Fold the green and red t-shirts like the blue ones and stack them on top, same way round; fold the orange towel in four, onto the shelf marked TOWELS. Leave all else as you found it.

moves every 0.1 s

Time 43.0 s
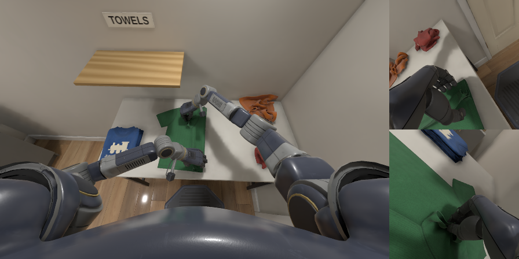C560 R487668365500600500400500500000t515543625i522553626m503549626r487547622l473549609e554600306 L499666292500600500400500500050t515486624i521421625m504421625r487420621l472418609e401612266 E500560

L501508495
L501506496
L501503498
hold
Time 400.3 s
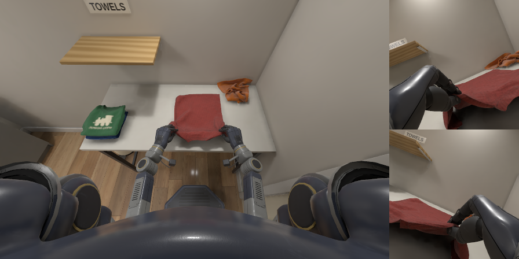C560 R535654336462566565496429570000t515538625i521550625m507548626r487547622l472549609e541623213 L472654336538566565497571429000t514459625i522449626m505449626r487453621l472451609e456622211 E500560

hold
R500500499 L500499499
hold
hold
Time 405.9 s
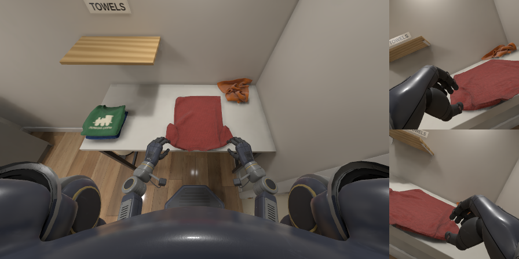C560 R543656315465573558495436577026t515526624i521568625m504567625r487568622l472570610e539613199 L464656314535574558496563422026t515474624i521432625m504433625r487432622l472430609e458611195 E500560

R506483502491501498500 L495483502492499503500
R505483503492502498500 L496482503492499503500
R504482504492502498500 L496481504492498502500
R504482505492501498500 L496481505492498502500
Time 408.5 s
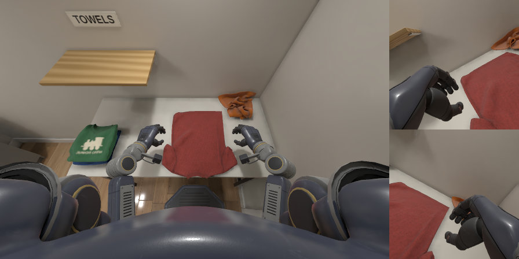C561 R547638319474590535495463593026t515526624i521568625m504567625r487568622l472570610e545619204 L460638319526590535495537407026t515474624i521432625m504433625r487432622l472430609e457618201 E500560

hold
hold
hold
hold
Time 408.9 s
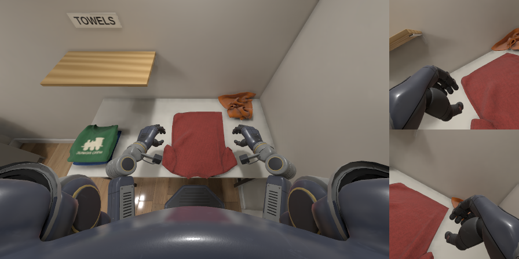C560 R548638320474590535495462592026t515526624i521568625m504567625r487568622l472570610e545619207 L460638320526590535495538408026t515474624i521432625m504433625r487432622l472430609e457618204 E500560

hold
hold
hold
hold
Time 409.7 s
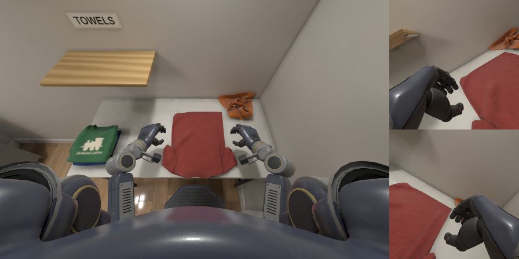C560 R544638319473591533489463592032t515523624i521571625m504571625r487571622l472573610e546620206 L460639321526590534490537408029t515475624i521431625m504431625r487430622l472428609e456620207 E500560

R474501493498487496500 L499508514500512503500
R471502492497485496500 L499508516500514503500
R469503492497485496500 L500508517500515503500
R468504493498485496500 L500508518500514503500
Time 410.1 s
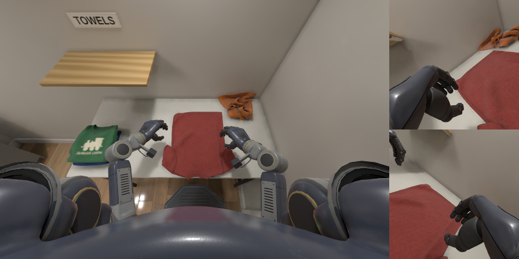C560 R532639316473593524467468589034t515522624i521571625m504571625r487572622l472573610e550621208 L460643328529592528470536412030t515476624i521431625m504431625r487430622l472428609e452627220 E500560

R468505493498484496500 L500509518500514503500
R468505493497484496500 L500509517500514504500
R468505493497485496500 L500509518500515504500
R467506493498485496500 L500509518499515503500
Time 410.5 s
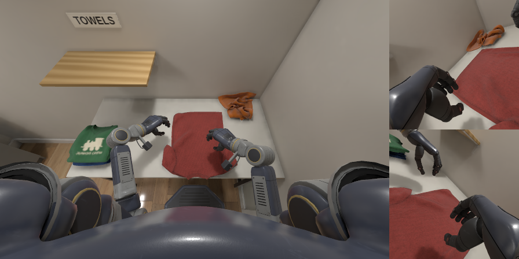C560 R518642312475596514446474580034t515522624i521571625m504571625r487572622l472573610e554624213 L460647336529593521449534421030t515476624i521431625m504431625r487430622l472428609e449631236 E500560

R466506493498484496500 L500509519499514503500
R466506493497484496500 L500509519500514504500
R467507494498485496500 L501509519500514504500
R466507494499485496500 L502509519500514505500
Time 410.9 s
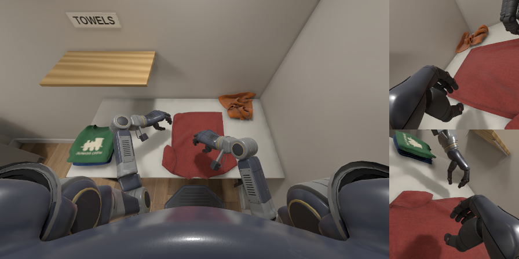C560 R504645309479598505427481565034t515522624i521572625m504571625r487572622l472573610e556628223 L460651344528595514432530433030t515476624i521431625m504431625r487430622l472428609e446631252 E500560

R465508493500485495500 L503509519500513505500
R465509494500485495500 L504509520501513505500
R465511494501485495500 L506510521501514505500
R465512494501484495500 L507510521500514506500
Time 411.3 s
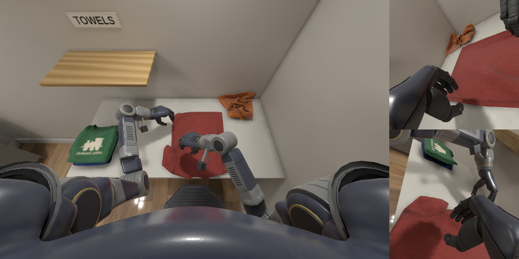C560 R488649307486599501413487547034t515522624i521572625m504571625r487572622l472573610e556630235 L461656353523597509417524449030t515476624i521431625m504431625r487430622l472428609e444628266 E500560

R464513494501484496500 L507510522500513506500
R463514495501485496500 L508510522500513505500
R463516495501485495500 L509511522500514505500
R464516495501485495500 L510510521501514505500
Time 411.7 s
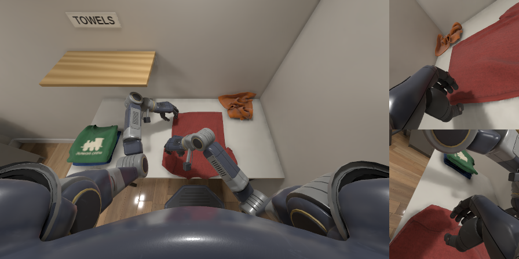C560 R473656304494600499403494525034t515522624i521572625m504571625r487572622l472573610e552631249 L464661363517599504407517468030t515476624i521431625m504431625r487430622l472428609e441622281 E500560

R467515495501487496500 L509509520501512505500
R471513496501489497500 L508508517500510504500
R480509497501492498500 L506505511500507503500
R488505497500495499500 L504502506501504502500
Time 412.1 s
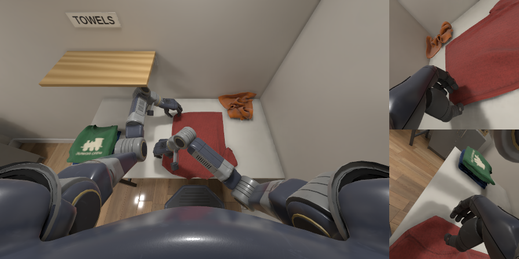C560 R460662303500600500400500508034t515522624i521572625m504571625r487572622l472573610e546630259 L468665370511599501402511483030t515476624i521431625m504431625r487430622l472428609e441613293 E500560

R495502498500498500500 L502500502501502501500
hold
hold
hold
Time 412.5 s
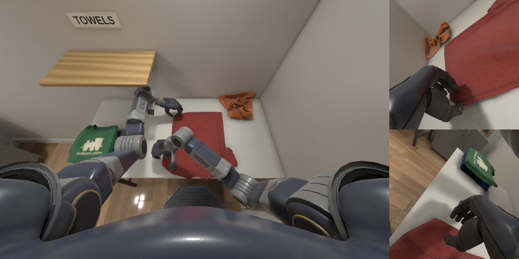C560 R459663303500600500400500506034t515522624i521572625m504571625r487572622l472573610e546630260 L468665371510599502402511485030t515476624i521431625m504431625r487430622l472428609e441612294 E500560

hold
R501503499 L500502500500500501500
R501507499 L500505500
R501511500 L500507499500500502500
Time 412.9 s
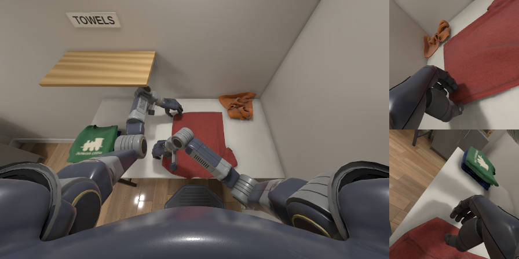C560 R459665303500600500400500506034t515522624i521572625m504571625r487572622l472573610e546630260 L468667371509600502402509485030t515476624i521431625m504431625r487430622l472428609e441612294 E500560

R500512500 L500508499500500502500
R500511500 L500508499
R500509499 L501505500500500501500
R501505499 L501502500
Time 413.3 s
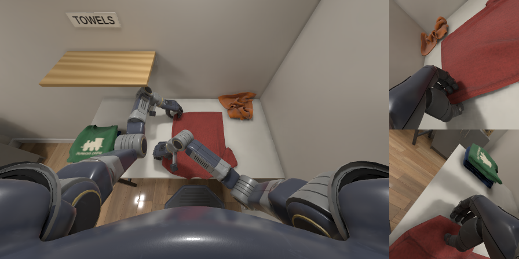C560 R459669303500600500400500506034t515522624i521572625m504571625r487572622l472573610e546630259 L467670371507600501401507485030t515476624i521431625m504431625r487430622l472428609e441611295 E500560

hold
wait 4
L500499498
hold
hold
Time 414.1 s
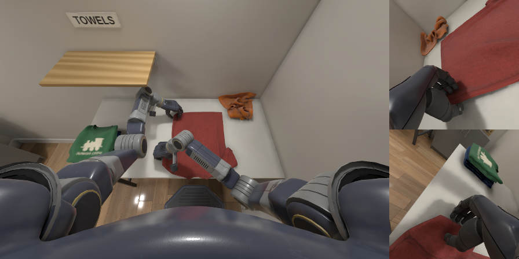C560 R459669303500600500400500506033t515523624i521572625m504571625r487572622l472573610e546630259 L467670371507600501401507485030t515476624i521431625m504431625r487430622l472428609e441611295 E500560

Rt500499500
hold
Rt500504500i500496500m500496500r500495500l500496500 L501499499t500496500i500502500m500504500r500505500l500504500
R501500499i500495500m500495500r500494500 L502500499i500503500r500506500l500505500
R503500499t500504500i500495500m500495500r500494500l500495500 L503500499t500496500m500505500r500506500l501505500
R504500499t500504500i500495500m500495500r500494500l500494500 L504499499t500496500i500503500m500505500r500506500l501506500
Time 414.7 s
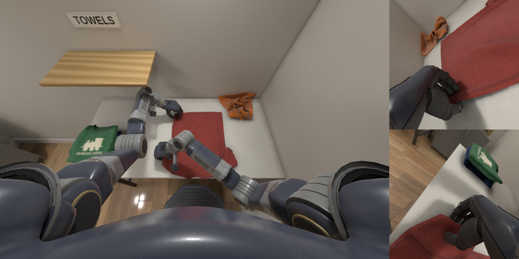C560 R460669303500600500400500506024t515527624i521567625m504566625r487566622l472569610e547630259 L468670371507600501401507485022t515472624i521434625m504435625r487436622l472433609e442611295 E500560

R504500499t500504500i500495500m500495500r500494500l500494500 L504499499i500503500m500505500r500506500l500506500
R503500499t500503500i500495500m500495500r500494500l501494500 L503499500t500497500m500505500r500506500l500505500
R503500499t500503500i500495500m500495500r500494500l501494500 L503500500t500497500i500503500m500505500r500506499l500505500
R504500499t500503500i500495500m500495500r500494500l500494500 L503499499t500496500i500503500m500505500r500506499l500506500
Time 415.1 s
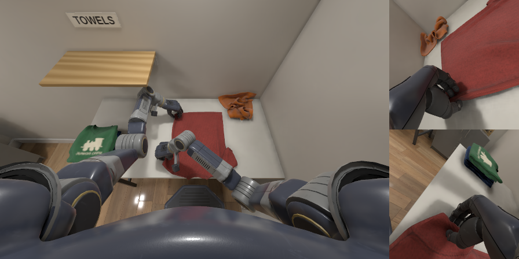C560 R461669303500600500400500506014t515531624i521561626m504560626r487558622l473561610e547630258 L469670372507600501401507485014t515468624i521437625m504441625r487443622l472440609e442611295 E500560

R504500499t500503500i500495500m500495500r500494500l500494500 L503499499t500496500m500505500r500506500l500506500
R504500500t500503501i500494500m500494500r500494500l500494500 L503500499t500496500i500503500m500505500r500505500l500506500
R503500500t500503501i500494500m500494500r500494499l500494499 L503499499t500496500i500503501m500505500r500505500l500506500
R502500499t500504501i500494500m500494500r500494499l500494499 L502499499t500496500i500503501m500505500r500506500l500506500
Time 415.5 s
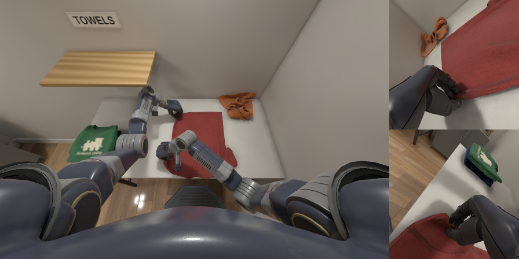C560 R462669303500600500400500506003t515535625i521554626m504554626r487551622l472554609e548630257 L470670372507600501401507485005t515464624i521441625m504447625r487450622l472448610e442611295 E500560

Rt500506500i500493499m500494499r500495500l500494500 L501500499t500496500i500504500m500505500
R501501499t500507499i500493498m500494499 Lt500495500i500506500m500506500
R501501499t500509499 Lt500495500i500506500
Rt501509497i499494498m500497498 Lt500493500i500506500
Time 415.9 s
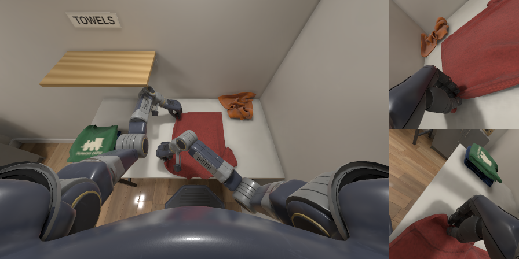C560 R462669303500600500400500506000t515537626i522552626m503551627r487547622l472549610e548630257 L470670372507600501401507485000t515463626i521445626m504451627r487453622l472451610e442611295 E500560

Rt502519493i498489496m501494497 Lt500496499i500508498m500501498
Rt503528488i498483493m501491495 Lt500494498i500505498m501503498
Rt504530487i498482493 Lt501484495i499509497m501506497
Rt504530487 Lt502474490i498512495m501509496
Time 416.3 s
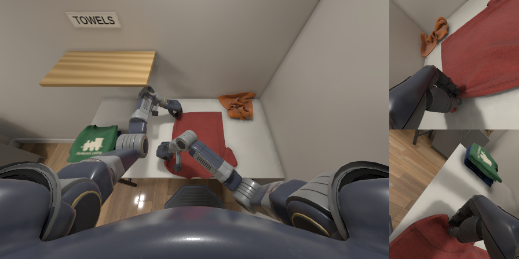C560 R462669303500600500400500506000t514538625i520551626m503550626r487547622l472549610e548630257 L470670372507600501401507485000t515462626i521448626m504450626r487454622l472451610e443611295 E500560

Lt503468486i498516493m501511495
hold
Rt504531487m502491496
hold
hold
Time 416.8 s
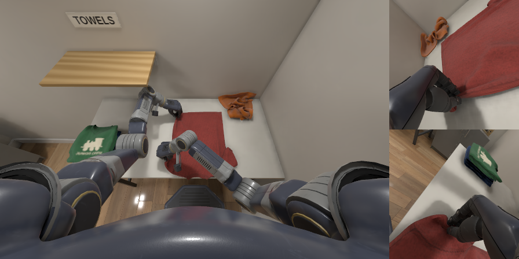C560 R462669303500600500400500506000t515538625i522550626m504550626r487547622l472549610e548630257 L470670372507600502401507485000t515462625i520447626m504450626r487454622l472451610e443611295 E500560

R500499499 L500499498
R501497499500499501500 L501498498500500499500
R502492499500499502500 L501495499500500498500
R504487499500500503500 L502491499501500497500
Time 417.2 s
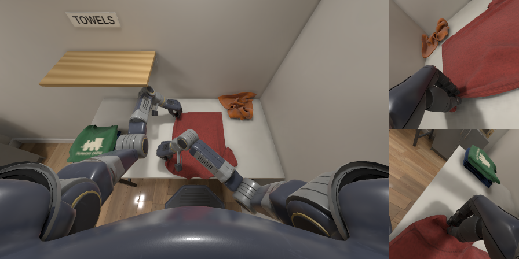C560 R463667303498600500400498505000t515538625i522550626m504550627r487547622l472549610e548630256 L471668372509600501402509485000t515462625i520447626m504450627r487454622l472451610e443611295 E500560

R508484498501500503500 L504489499501500496500
R511483498501500503500 L505489498501500495500
R512484499500500504500 L507490498501500495500
R514486500500500505500 L508492499500500497500
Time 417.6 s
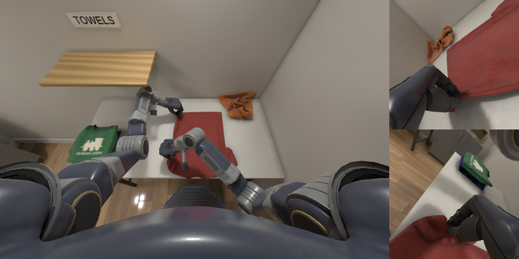C560 R467660303493600501400493505000t515538625i522550626m504550627r487547622l472549610e550631253 L473664371516599503402516485000t515462625i520447626m504450627r487454622l472451610e443612294 E500560

R518486500500500507500 L511493499500501499500
R523487499500500507500 L513493499500502500500
R526488499501500507500 L515494499
R528490499501500508500 L515494499500501501500
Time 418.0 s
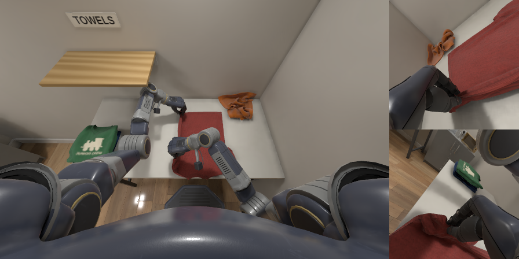C560 R477655303482598502402482505000t515538625i522550626m504550627r487547622l472549610e553631245 L479662371516599502402516487000t515462625i520447626m504450627r487454622l472451610e444612295 E500560

R528494499500500508500 L515496499500502501500
R527499499500500507500 L514498499500502501500
R526503500500500506500 L514501499500501502500
R526505500500500506500 L513503499500501503500
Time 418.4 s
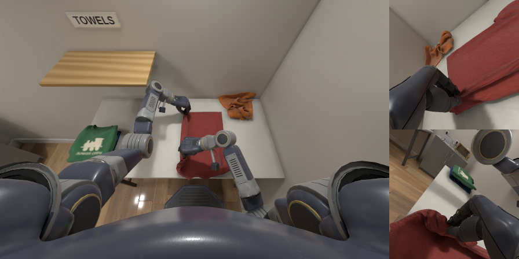C560 R488654303471596502404471505000t515538625i522550626m504550627r487547622l472549610e554631236 L485662372513599502402513489000t515462625i520447626m504450627r487454622l472451610e447611296 E500560

R526508500501500507500 L513504499500502504500
R525510499501500507500 L513504499500502504500
R523511499500500506500 L512504500500502503500
R520512499500500505500 L512505499500502503500
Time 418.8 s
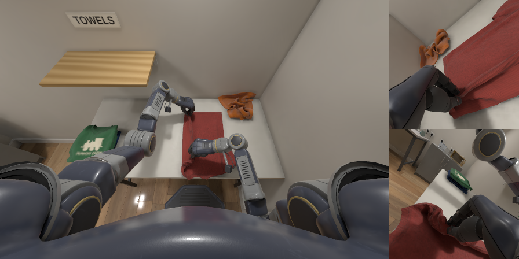C560 R498659303461592503408461505000t515538625i522550626m504550627r487547622l472549610e553630230 L490664372508600501401508492000t515462625i520447626m504450627r487454622l472451610e450609298 E500560

R517513500500500504500 L510506499500502503500
R514512500500500504500 L508505499500502503500
R509509499 L505503499500502503500
R505506499500500501500 L503502499
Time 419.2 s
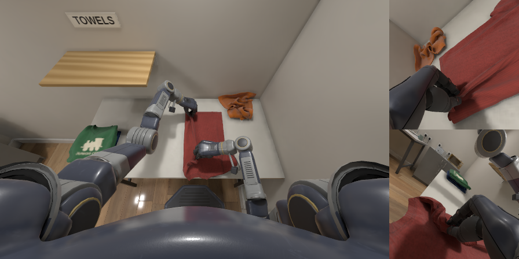C560 R503663303457590503410457505000t515538625i522550626m504550627r487547622l472549610e552629229 L493666372503600500400503495000t515462625i520447626m504450627r487454622l472451610e452607299 E500560

R502503499 L502501499
hold
R500500499
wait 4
Rt503530487l500501500 Lt503471487m501510495r500499500
Rt502519492i498494497m500498497r500506500l499505500 Lt502481492i501508496m500502497r500493501l499494501
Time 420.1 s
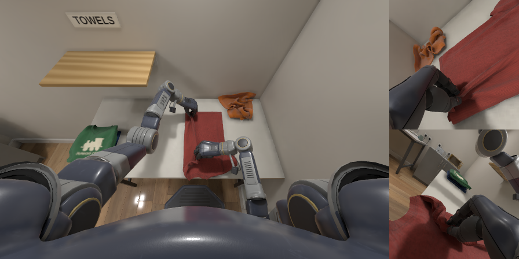C560 R504664303457590503410457505000t515538625i522550626m504551627r487547622l472549610e552629229 L493666372504600500400504495000t515462625i520447626m505450627r487453622l472451610e452607299 E500560

Rt501500498i499508500m500510499r500513500l498517501 Lt501500497i501494499m499488500r500483502l499485501
Rt501488499i499516500m500514499r500515500l500517500 Lt500512499i501485500m499483499r500484500l500478500
Rt501484500i499518500m500514499r500517500l501517500 Lt500516500i500484500m500483500r501485499l501484499
Ri500513499m500511499l502507499 Li500488500m501490499l501493499
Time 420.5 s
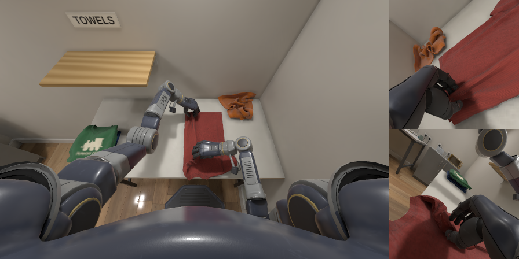C560 R504664303457590503410457505023t515528624i521567626m504565625r487565622l472568610e552629229 L493666372504600500400504495024t515472624i521433626m504433626r487435622l472430610e452607299 E500560

Rt500494500i500505499m500506500l501505499 Lt500506500i500496499m500497499r500495499l501498499
Rt500499500i500500499 Lt500501500r500498500
Rt500501500i500499500m500500501 Li500501500
L501499499
R501500499m500499500
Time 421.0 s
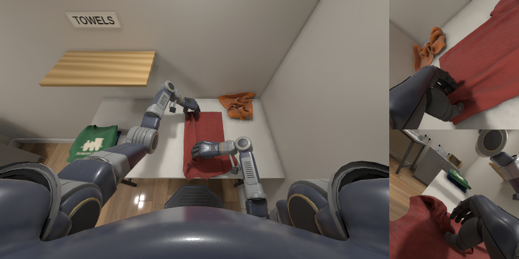C560 R504664303457590503410457505028t515525624i521569625m504569626r487569622l473571609e552629229 L493666372504600500400504495029t515475624i521431625m504432625r488431622l473429609e452607299 E500560

L501499499
L501499499
L501499499
R502499499 L502499499
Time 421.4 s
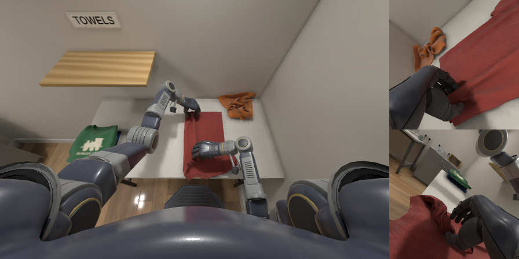C560 R504664303457590503410457505028t515525624i521569625m504568625r487569622l473571609e552629229 L494666372504600500400504495029t515475624i521432625m504432625r488431622l473429609e452607300 E500560

R507499499 L507499499
R512499499 L512499499
R514499499 L514499499
R514498499 L513498499
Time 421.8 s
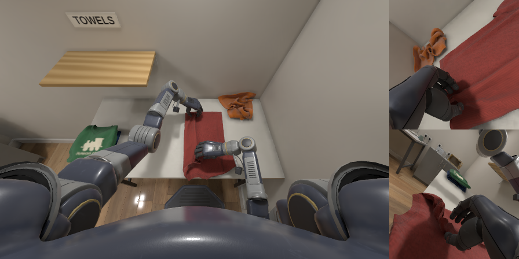C560 R508664303457590503410456505028t515525624i521569625m504568625r487569622l473571609e551629229 L498666372504600500400504495029t515475624i521432625m504432625r488431622l473429609e454606300 E500560

R514496500 L512497497500500499500
R513495500 L511495497500500498500
R512494501 L511492496500500498500
R511493501 L510491496500500498500
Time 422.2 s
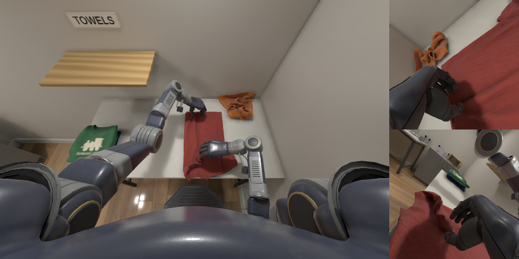C560 R514662304457590503410456505028t515525624i521569625m504568625r487569622l473571609e550630230 L504664371505600500400505495029t515475624i521432625m504432625r488431622l473429609e456606300 E500560

hold
R502498499 L501498498
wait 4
R499500499 L499499499
hold
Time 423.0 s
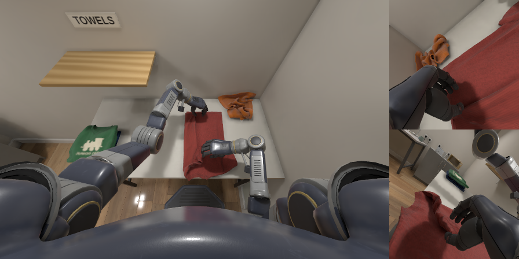C560 R516661304457590503410457505028t515525624i521569625m504568625r487569622l473571609e550630230 L505663371507600500400507495029t515475624i521432625m504432625r488431622l473429609e457606299 E500560

hold
Lt500501500i500499500m500499500r500498500l500498500
R502498500 L499498497t500503500i500497500m500497500r500497500l500497500
R506497502500501499500 L499497495501499499500
R511494505500504498500 L498496493
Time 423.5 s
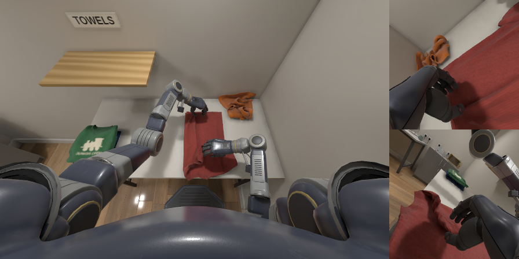C560 R518660305458591503410457506028t515525624i521569625m504568625r487569622l473571609e550630231 L505662370507600501400507494034t515478624i521429625m504429625r488429622l473427609e456608298 E500560

R516492507499505497500 L498494490500499499500
R520490511499506496500 L498492486500498499500
R521490514499507495500 L497492483500498499500
R521491516499507494500 L497493482500498499500
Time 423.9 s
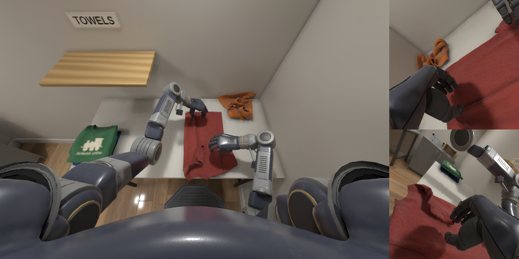C560 R526656310464593505408463516028t515525624i521569625m504568625r487569622l473571609e549631235 L504659364509600501401509492034t515478624i521429625m504429625r488428622l473427609e455614292 E500560

R519492518499507494500 L497493482500498499500
R517493519499507495500 L497494481500498499500
R516495520500507495500 L497494480500498499500
R514497522500506495500 L497495479
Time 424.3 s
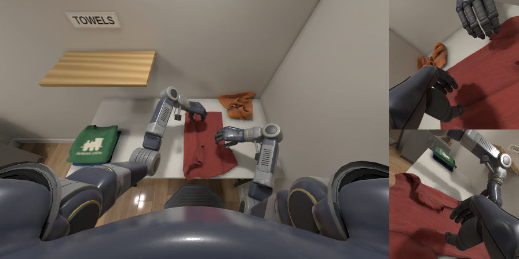C560 R534654319472596508408471526028t515525624i521569625m504568625r487569622l473571609e550631242 L503657356510599502401510489034t515478624i521429625m504429625r488428622l473427609e453620284 E500560

R512498524499504496500 L497495479499499500500
R511500528499502496500 L496496478
R511501533499501496500 L496496476500500501500
R511501536500500497500 L496496475
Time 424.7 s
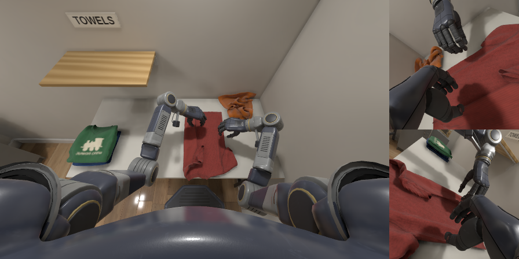C560 R540654333477597507407476529028t515525624i521569625m504568625r487569622l473571609e551631255 L501655346509600502401509488034t515478624i521429625m504429625r488428622l473427609e451624275 E500560

R510501536500500497500 L496497474499500501500
R508501536500500497500 L495497473499500501500
R506501535499500497500 L496497473
R504501532499500497500 L498497473500500501500
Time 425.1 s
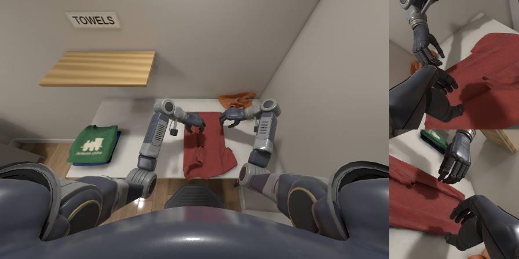C560 R543655349481598505406480529028t515525624i521569625m504568625r487569622l473571609e554627271 L500654335508600501401508488034t515478624i521429625m504429625r488428622l473427609e450628266 E500560

R502502529500499496500 L500497473
R499503525500498497500 L503497472500501502500
R497503523500497497500 L506497471
R495504522500496497500 L511497471499501501500
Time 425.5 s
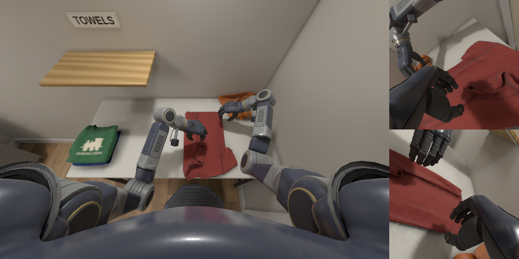C560 R543657360485599503404485525028t515525624i521569625m504568625r487569622l473571609e556622282 L502653323506600501401506488034t515478624i521429625m504429625r488428622l473427609e448630257 E500560

R495505521500496497500 L514497472499501501500
R495505518500497498500 L517498473
R495505515500497498500 L518498475500501501500
R495506512500497498500 L518498478500501502500
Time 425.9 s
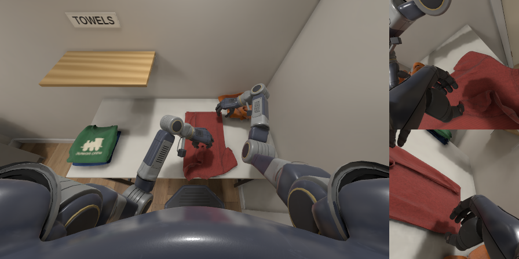C560 R541660368489599502403489520028t515525624i521569625m504568625r487569622l473571609e557616291 L509652312504600501401504490034t515478624i521429625m504429625r488428622l473427609e447631251 E500560

R496507509501497498500 L519500481
R497507507501498499500 L521501485500501501500
R497507505500498500500 L522502487500501502500
R497506504 L522503489
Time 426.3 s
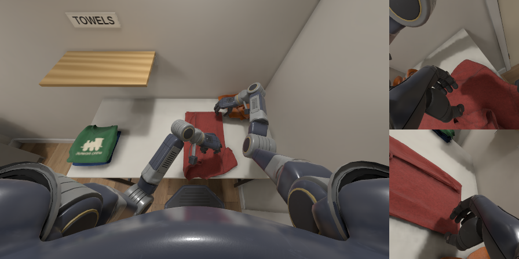C560 R539663371490599501402490517028t515525624i521569625m504568625r487569622l473571609e557612295 L518653306501600501400501491034t515478624i521429625m504429625r488428622l473427609e448631251 E500560

R498506502500499500500 L520503491500500501500
R498504501 L515502494
R499502500 L508501497
R499501499 L503500498500501500500
